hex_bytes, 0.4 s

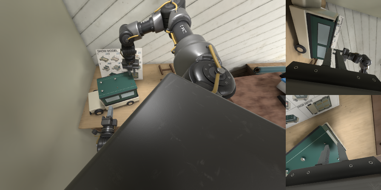R -83 545 544, 0 100 6, 100 0 -7, 25. L -203 572 261, -7 7 100, -3 -100 6, 13. Base. Head -52 57. Camera 788, 0 84 54, 100 0 0

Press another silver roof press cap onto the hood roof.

933C7D9677CF890924ACB800800800800800800E24800800800800800
